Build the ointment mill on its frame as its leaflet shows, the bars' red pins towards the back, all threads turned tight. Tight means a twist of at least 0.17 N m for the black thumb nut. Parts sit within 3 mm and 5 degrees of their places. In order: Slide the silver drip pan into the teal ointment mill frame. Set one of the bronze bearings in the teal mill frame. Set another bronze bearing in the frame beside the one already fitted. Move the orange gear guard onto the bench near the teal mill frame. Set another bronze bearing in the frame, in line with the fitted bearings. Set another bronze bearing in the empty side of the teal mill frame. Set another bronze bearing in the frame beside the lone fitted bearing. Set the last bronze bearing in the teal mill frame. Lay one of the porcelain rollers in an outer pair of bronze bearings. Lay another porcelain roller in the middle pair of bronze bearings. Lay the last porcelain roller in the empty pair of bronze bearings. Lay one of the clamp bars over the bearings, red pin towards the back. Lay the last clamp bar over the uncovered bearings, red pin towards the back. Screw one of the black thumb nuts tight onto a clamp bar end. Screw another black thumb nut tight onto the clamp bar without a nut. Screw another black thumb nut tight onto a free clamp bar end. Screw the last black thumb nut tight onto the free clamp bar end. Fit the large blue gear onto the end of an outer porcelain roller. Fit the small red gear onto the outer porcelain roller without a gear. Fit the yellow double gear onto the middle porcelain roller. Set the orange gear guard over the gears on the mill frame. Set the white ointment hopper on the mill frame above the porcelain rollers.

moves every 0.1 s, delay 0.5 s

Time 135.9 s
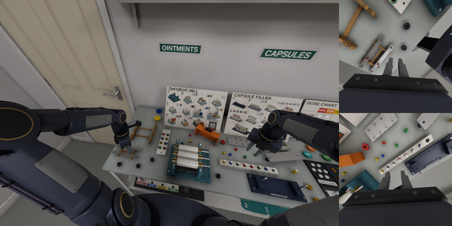C544 R605637321500600500576500435030e586540256 L444652332508599488555485418015e422544281

L489525503501485503500e492511518
L496522500
L500513499
hold
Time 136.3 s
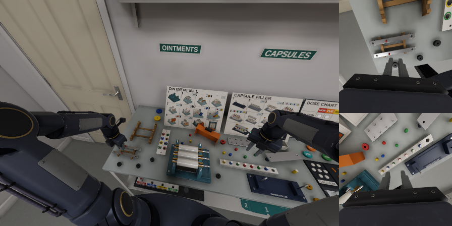C544 R605637321500600500576500435030e586540256 L431657337504600499592496462015e422543281

hold
hold
hold
hold
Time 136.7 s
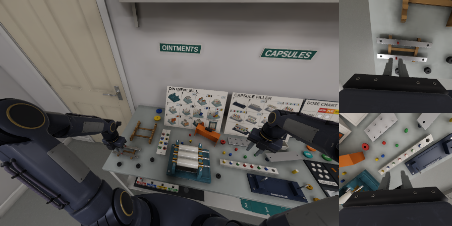C544 R605637321500600500576500435030e586540256 L427667338500600500598500480015e419548289

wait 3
L501506498
L502512497
L501512498
L500510499
hold
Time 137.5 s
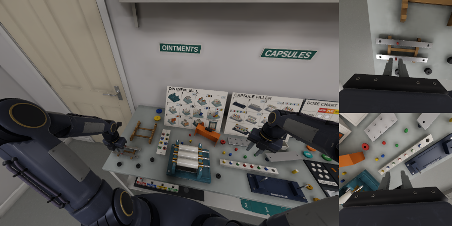C544 R605637321500600500576500435030e586540256 L427667338500600500598500479015e419548289

L500501499
hold
L500499499500500500485
hold
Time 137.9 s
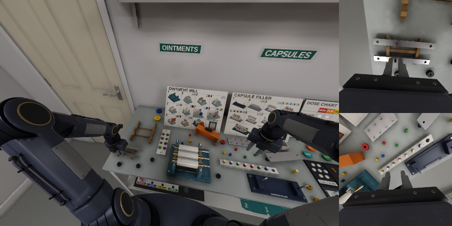C544 R605637321500600500576500435030e586540256 L428672337500600500598500479015e418550293

hold
hold
hold
hold
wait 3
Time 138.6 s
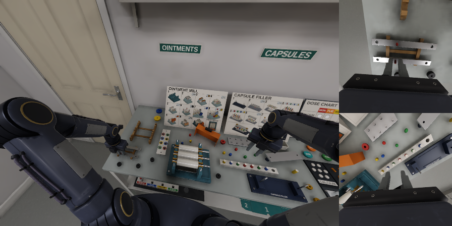C544 R605637321500600500576500435030e586540256 L428673337500600500598500479015e418550293

hold
L500490499
L501478499
L504464498500501500500
L510454498500504500500
L525460497500509500500
L541469497500515500500
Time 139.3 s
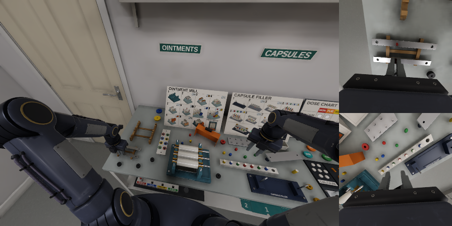C544 R605637321500600500576500435030e586540256 L428673337500600500598500479005e418550293

L552480495500519500500
L559485495500522500500
L561488494500523499500
L562488494500523499500
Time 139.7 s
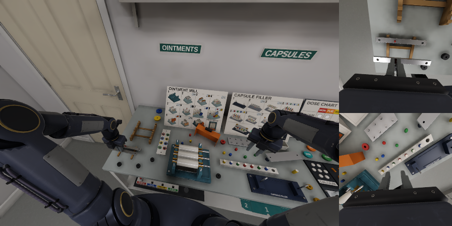C544 R605637321500600500576500435030e586540256 L430659337500600500597500477005e421544283

L561488494500523499500
L562488494500523500500
L562490494500523500500e514509534
L561493495500523499500
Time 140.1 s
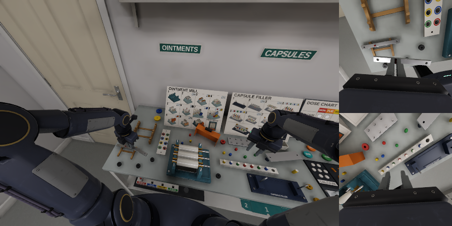C544 R605637321500600500576500435030e586540256 L455648336499600500585501447005e426542281

L562496495499524499500
L562498494500524499500
L561499494500523499500
L563499494500523499500
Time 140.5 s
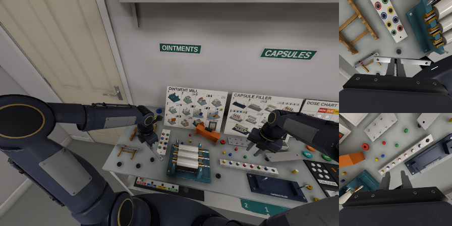C544 R605637321500600500576500435030e586540256 L479643333499600500565501424005e430543289

L562499494500523500500
L559499494500523500500
L552503495501520499500
L542507496501516499500e535520514
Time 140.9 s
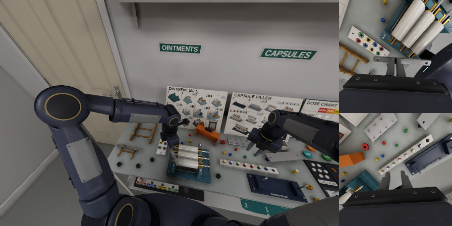C544 R605637321500600500576500435030e586540255 L509642331500600500529500404005e445550309

L524505497500509499500e521514509
hold
hold
L497499500500500500500
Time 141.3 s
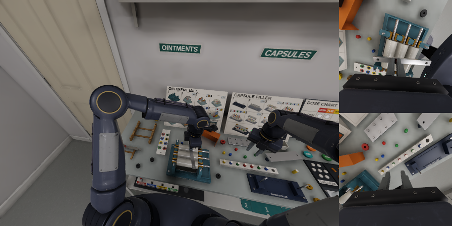C544 R605637321500600500576500435030e586540255 L533642329499600500498500400005e461556317

hold
L499499499
hold
hold
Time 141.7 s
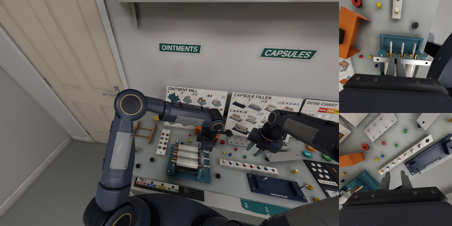C544 R605637321500600500576500435030e586540255 L545644328500600500483500401005e471561321

hold
L498498499
hold
L498499499
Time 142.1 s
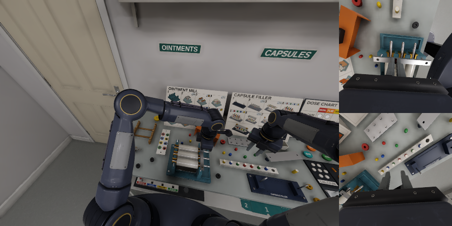C544 R605637321500600500576500435030e586540255 L545644328500600500483500401005e471561321

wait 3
L499500498
L499502498
L498503498500501500500
L498504498
L499504499
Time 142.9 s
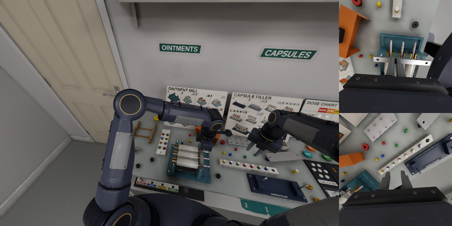C544 R605637321500600500576500435030e586540255 L545644328500600500483500401005e471561321

L499504499
L499504499
L499505499
L499505499
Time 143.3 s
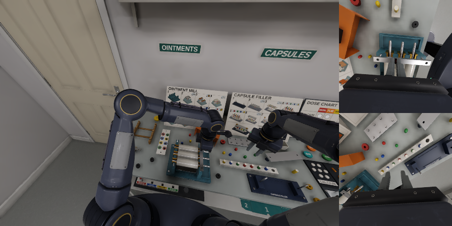C544 R605637321500600500576500435030e586540255 L545646328500600500482500402005e471561321

L499505499
L499504499
L498504499
L498504499
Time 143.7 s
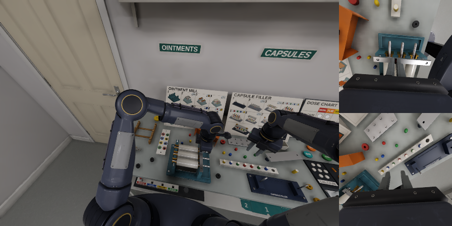C544 R605637321500600500576500435030e586540255 L545648328500600500482500402005e471562321

L499503499
L499501499
L499500499
hold
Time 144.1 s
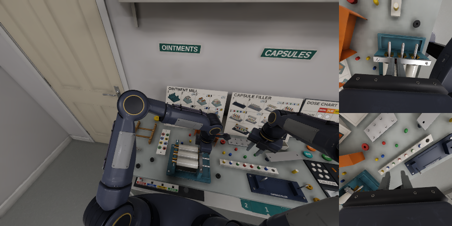C544 R605637321500600500576500435030e586540255 L545650328500600500482500402005e472563322

hold
L499500499500500500510
L499500499500500500508
hold
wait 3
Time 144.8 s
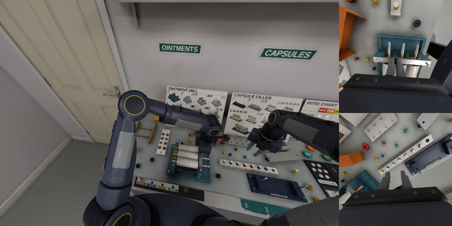C544 R605637321500600500576500435030e586540255 L545652328500600500482500402005e472563322

hold
hold
L499488500
L495478501501498499503
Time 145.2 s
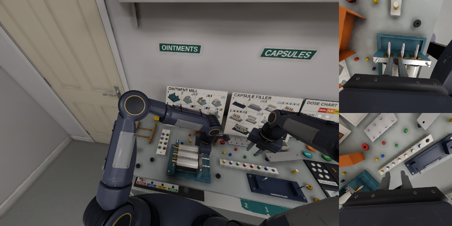C544 R605637321500600500576500435030e586540255 L545652328500600500482500402013e472564322

L474482504501490499500
L451493508500482500500
L439499511500478500500e452484489
L438501511500477500503
L438503511499477500503
L438504511499476500503
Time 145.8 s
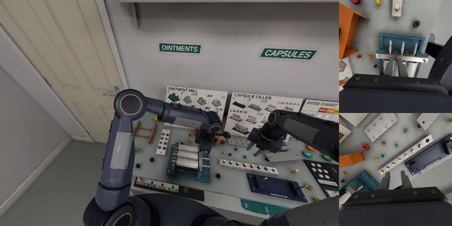C544 R605637321500600500576500435030e585540255 L543646328501600501485501401013e470561321

L438505510500476500503
L439506510500477500500
L438507511500477501500
L438508511500476501500
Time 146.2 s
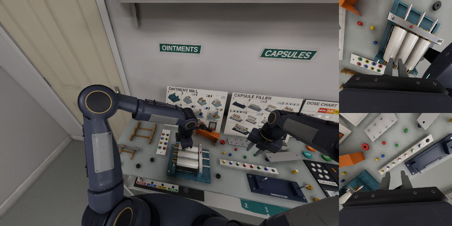C544 R605637321500600500576500435030e586540256 L517646333501600501518500402013e451554315

L440508510500477500500
L438507511500477500500
L438507511500477500500
L439507511500477500500
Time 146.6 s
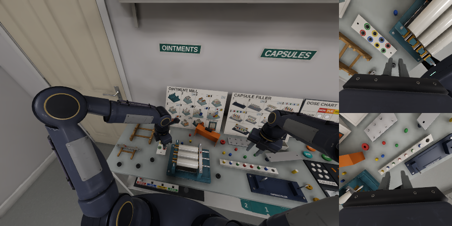C544 R605637321500600500576500435030e586540256 L486649339501600500556500417016e433548301

L440507511500477501500e487504493
L441509511500477501500
L450515508500481501500
L462521506500486500500
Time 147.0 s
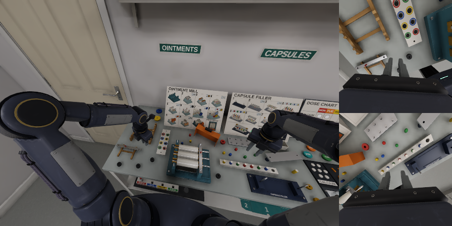C544 R605637321500600500576500435030e586540256 L460653344501600500582499443016e425546292

L479524503500492500500
L494522501
L500514499
hold
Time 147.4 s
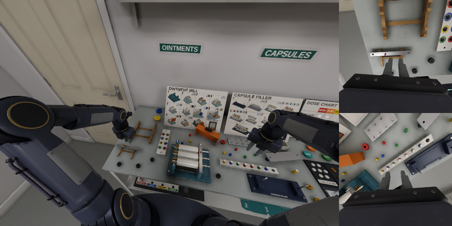C544 R605637321500600500576500435030e586540256 L437657348501600500595499470016e421547290

hold
hold
hold
hold
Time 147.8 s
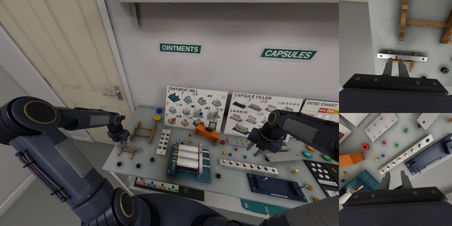C544 R605637321500600500576500435030e586540256 L429667350501600500598499479016e418552295

hold
L501499499500499500500
hold
L501500500
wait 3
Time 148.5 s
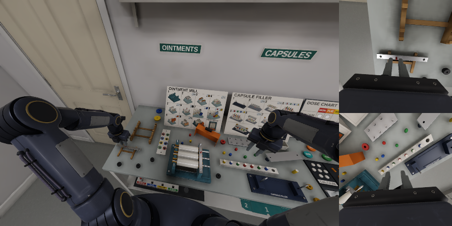C544 R605637321500600500576500435030e586540256 L429667350501600500598499479016e418552296

L501506498
L501512497501500501500
L501512498
L501509499
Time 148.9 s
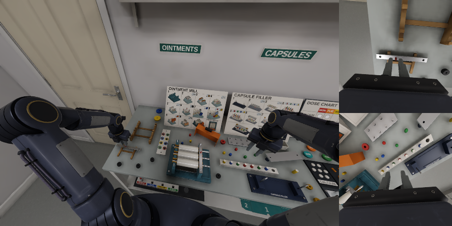C544 R605637321500600500576500435030e586540256 L430667350501600500598499480016e418552296

L500505499
L500501499
hold
L500499499500500500484
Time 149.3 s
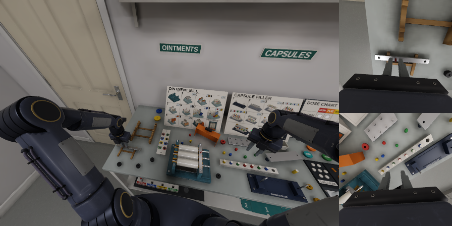C544 R605637321500600500576500435030e586540256 L430671349500600501598500480016e418553298

hold
hold
hold
hold
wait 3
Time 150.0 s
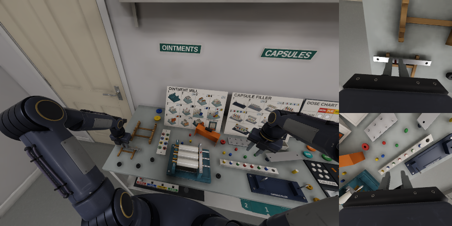C544 R605637321500600500576500435030e586540256 L430673349500600500598500480016e418554300

L500491499
L500480499500501500500
L503466498500502500500
L508456497500504500500
L520459495500511500500
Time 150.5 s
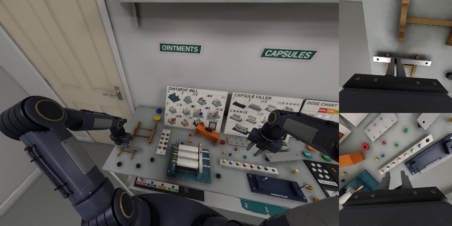C544 R605637321500600500576500435030e586540256 L430673349500600500598500480005e418554300

L533468493500518500500
L546479490500524500500
L553485489499529500500
L556487488500531500500
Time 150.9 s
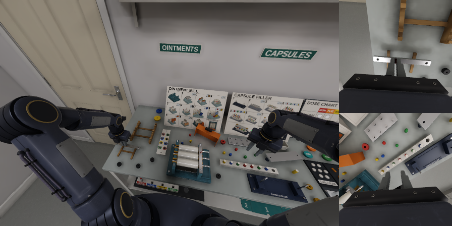C544 R605637321500600500576500435030e586540255 L430664349500600500598501479005e419550294

L558488488500531499500e505501510
L557488487500531499500
L557488488499531500500
L557489488500531500500
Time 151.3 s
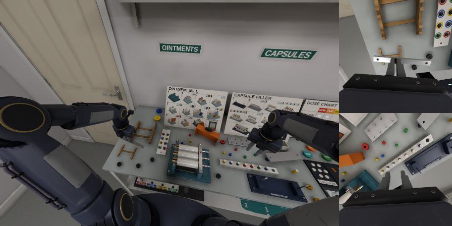C544 R605637321500600500576500435030e586540256 L447650346499600501586501450005e424545287

L558492488500531500500
L557495488500531500500
L556498488500530499500
L550503489499527499500
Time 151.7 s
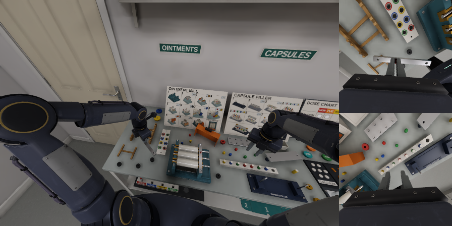C544 R605637321500600500576500435030e586540256 L472645341499600501554501416005e428545293

L538507491500521500500
L521506494500512500500e513510516
L507501497
hold
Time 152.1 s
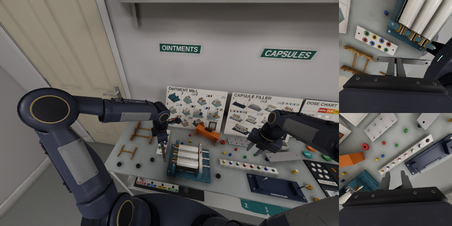C544 R605637321500600500576500435030e586540256 L498642336499600501508501400005e437549305

hold
hold
hold
hold
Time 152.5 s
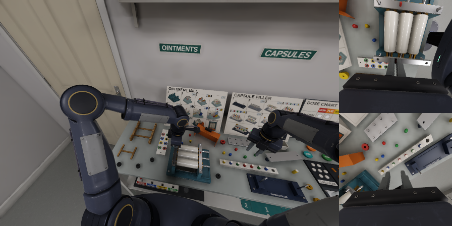C544 R605637321500600500576500435030e586540255 L511644333499600500482500402005e444553312

hold
hold
L498499499
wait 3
L500500500
L500501500
